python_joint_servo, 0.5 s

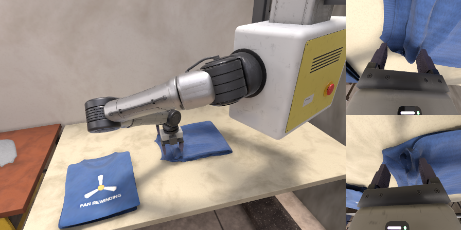R joints 70 -9 -107 53 82 -68 -90, 527 113 54, 0 -1 -100, -39 -92 1, 70. L joints 68 43 -110 116 58 -67 59, 369 182 55, -1 0 -100, -40 -92 1, 70. Torso joints 430. Base. Camera -314 626 688, 73 -49 -49, -58 -81 -6
right.servo_j([1.226, -0.151, -1.869, 0.933, 1.425, -1.186, -1.571])
right.gripper.move(0.070)
left.servo_j([1.181, 0.759, -1.921, 2.032, 1.011, -1.177, 1.029])
left.gripper.move(0.070)
torso.move(0.430)
base.move(0.000, 0.000, 0.000)

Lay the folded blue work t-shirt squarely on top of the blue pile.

right.servo_j([1.188, -0.210, -1.888, 0.835, 1.431, -1.235, -1.602])
left.servo_j([1.140, 0.760, -1.907, 1.970, 1.039, -1.081, 0.963])
left.gripper.move(0.073)
